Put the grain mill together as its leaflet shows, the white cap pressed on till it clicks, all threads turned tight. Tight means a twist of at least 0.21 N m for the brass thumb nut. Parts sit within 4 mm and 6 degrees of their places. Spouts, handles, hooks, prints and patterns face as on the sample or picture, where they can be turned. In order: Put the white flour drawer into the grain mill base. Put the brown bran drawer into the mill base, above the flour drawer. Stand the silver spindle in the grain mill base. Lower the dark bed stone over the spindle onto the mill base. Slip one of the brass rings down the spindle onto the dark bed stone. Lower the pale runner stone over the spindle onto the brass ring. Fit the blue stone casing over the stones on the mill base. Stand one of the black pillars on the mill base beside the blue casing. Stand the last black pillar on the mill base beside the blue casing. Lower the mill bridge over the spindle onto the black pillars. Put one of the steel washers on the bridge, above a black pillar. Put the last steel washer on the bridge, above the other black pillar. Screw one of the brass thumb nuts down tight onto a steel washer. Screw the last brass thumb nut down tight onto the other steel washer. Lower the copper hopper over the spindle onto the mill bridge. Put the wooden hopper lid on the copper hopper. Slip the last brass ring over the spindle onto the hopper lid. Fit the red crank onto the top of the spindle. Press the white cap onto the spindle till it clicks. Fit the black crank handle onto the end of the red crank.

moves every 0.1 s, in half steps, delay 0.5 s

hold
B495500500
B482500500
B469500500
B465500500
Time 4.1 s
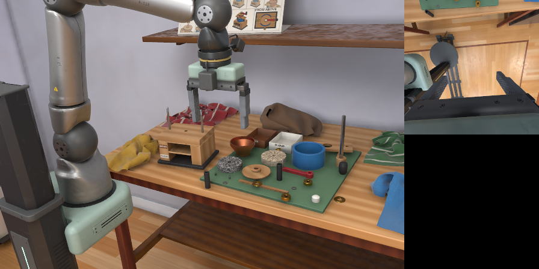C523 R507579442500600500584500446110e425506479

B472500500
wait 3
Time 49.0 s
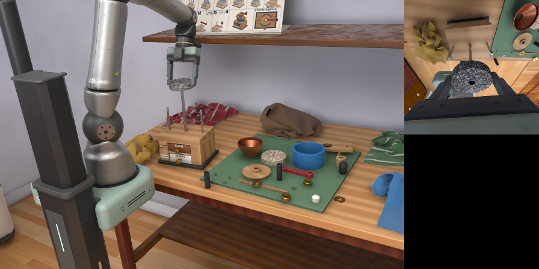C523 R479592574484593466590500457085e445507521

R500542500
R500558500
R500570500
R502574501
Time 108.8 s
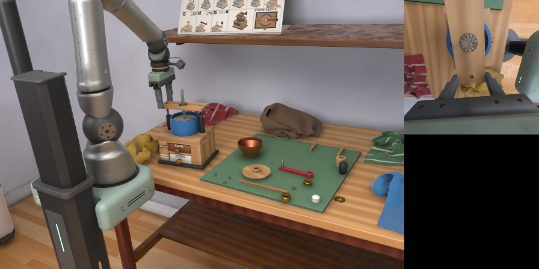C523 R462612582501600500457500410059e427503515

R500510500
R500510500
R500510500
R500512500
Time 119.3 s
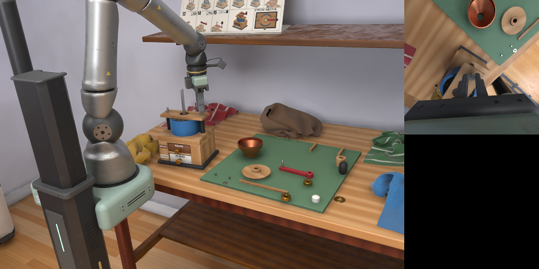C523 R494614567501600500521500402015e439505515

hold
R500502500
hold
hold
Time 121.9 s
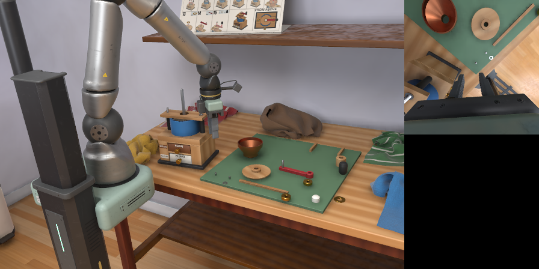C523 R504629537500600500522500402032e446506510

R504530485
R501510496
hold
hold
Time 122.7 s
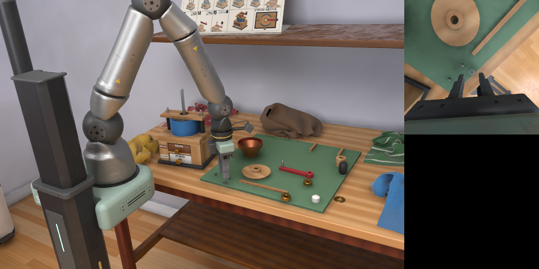C523 R510654519500600500522500402032e470515506

R500514500
R500504500
R500504500500500500479
hold
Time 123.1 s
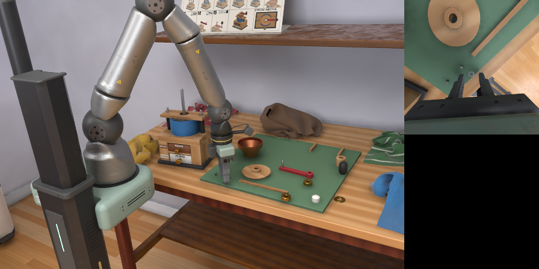C523 R510658519500600501523500403032e474517506

hold
hold
hold
hold
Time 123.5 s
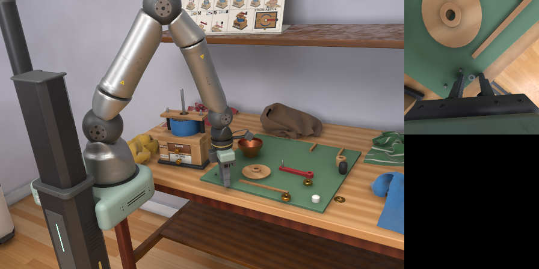C523 R510661519501600500523500403032e477519507

R500492500
R500478500
R500462500
R497448500500498500500
R485432511500494500500
R469420521500492500500
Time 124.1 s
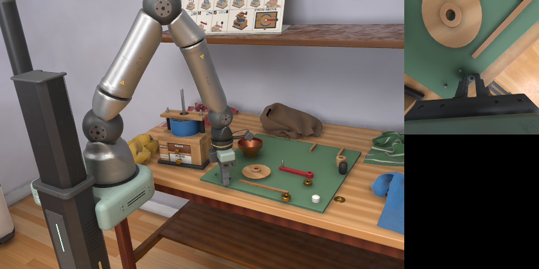C523 R510661519501600500523500403014e477519507

R449424536500492500500
R433434546500492503500
R425444553500494503500
R421450554502494501500
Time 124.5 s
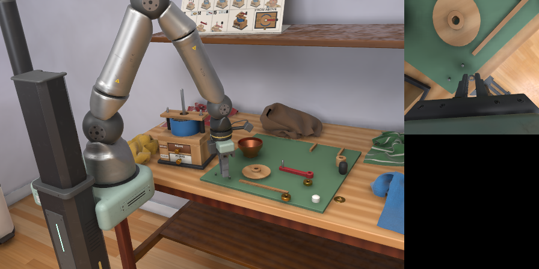C523 R510652520501600500524500403014e469515505

R421454554500494500500
R422454557500494500500
R423454561502494501500
R426454564502494501500e408506504
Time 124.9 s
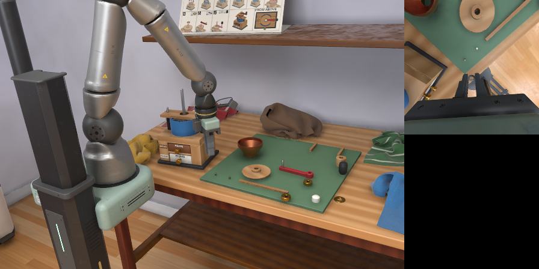C523 R498635528501600500530500405014e448506508

R434454570500494503500e422508503
R442452577502494501500
R457452584502494501500
R469456591502492501500
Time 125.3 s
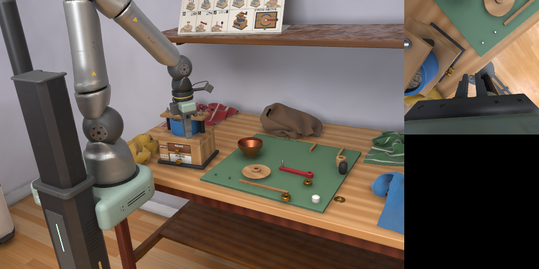C523 R480625541501600500534500406014e424503512

R485464599502492501500
R495474600502492501500
R499502580502494501500
R499526551502494501500
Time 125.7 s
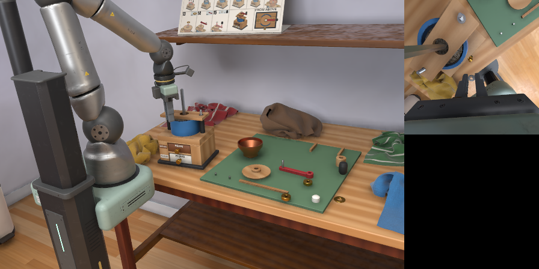C523 R467615556501600501538500408014e406505512

R501522524
R501508508
R500502500501500498500
hold
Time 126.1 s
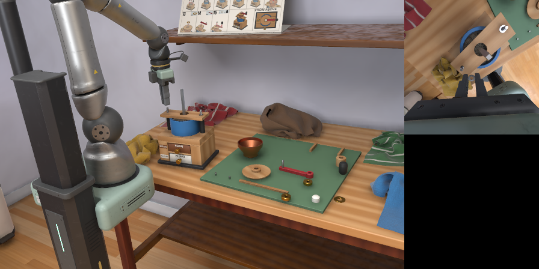C523 R464608577501600501544500410014e414504513

hold
hold
R503502500497500500500
R503506500
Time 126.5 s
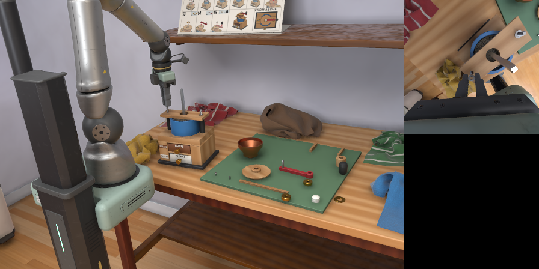C523 R464612582500600501546501411014e426504515

R502510501
R498510499
R500510500
R500510500
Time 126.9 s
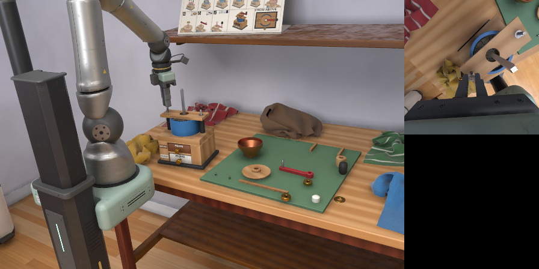C523 R464612582501600501546501411014e425503515

R500512500
R500512500
R500512500
R500510500
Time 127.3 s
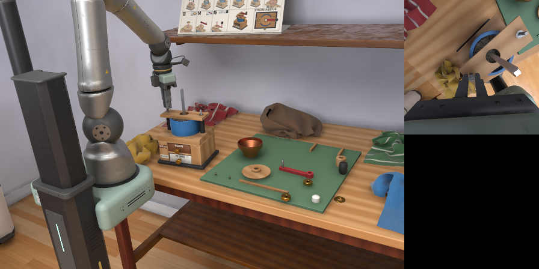C523 R464614582501600500546500411014e428504516

R500510500
hold
hold
hold
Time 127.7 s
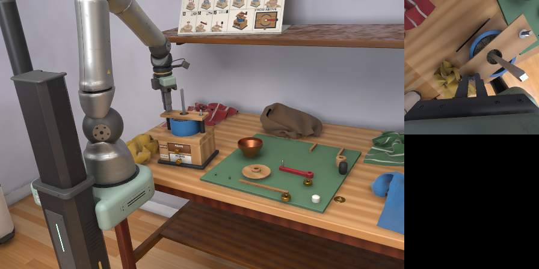C523 R464616582500600500546500411014e431504516

R500500500500500500510
R500500500500500500508
hold
hold
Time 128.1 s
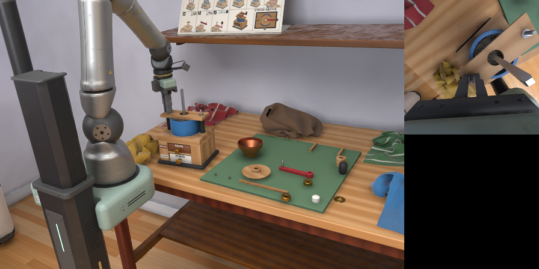C523 R464618582501600500546500411014e433504517

hold
hold
R500470500500496500500
R505444494500492500500
R521454465500484500500
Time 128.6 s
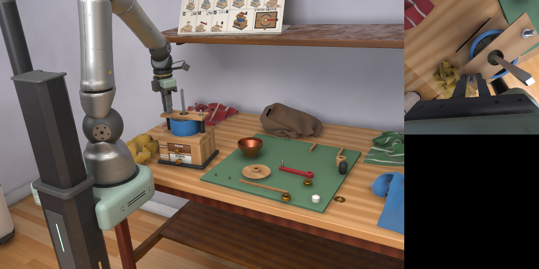C523 R464618582501600500546500411022e433504517

R541482435499478502500
R552506418499480502500
R554518415500484500500
R560524415500484500500
R563526417498482499522
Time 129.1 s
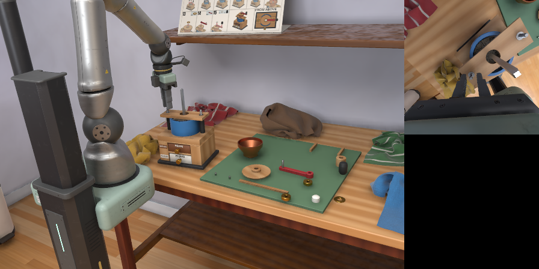C523 R464612581501600500548500413022e426503515

R568528424498480499500
R573530431500480500500
R579530436500482500500
R582528441498482499500
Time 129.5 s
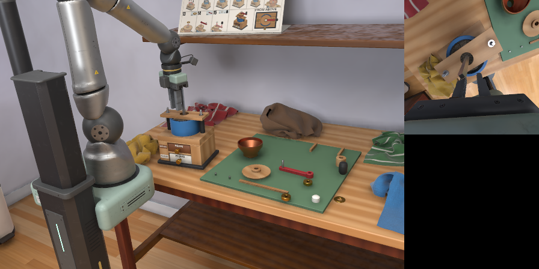C523 R475611565500600501561501420022e419503513

R586528446498482499500
R591528453500484497500e589516477
R594528456500484497500
R594526458500482500500
